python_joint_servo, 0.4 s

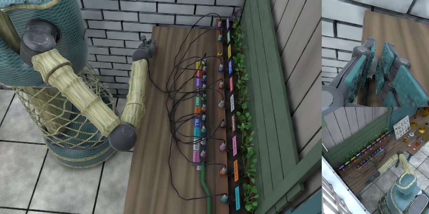R joints 66 40 87 130 40 26 27, 518 152 39, 16 89 -44, 98 -18 -1, 13. Torso joints 598. Base. Camera 649 -1117 1246, -3 57 -82, 100 6 0
arm.servo_j([1.153, 0.699, 1.515, 2.275, 0.696, 0.460, 0.472])
arm.gripper.move(0.013)
torso.move(0.598)
base.move(0.000, 0.000, 0.000)

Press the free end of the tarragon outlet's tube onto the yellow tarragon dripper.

arm.servo_j([1.258, 0.696, 1.577, 2.356, 0.785, 0.653, 0.570])
arm.gripper.move(0.000)
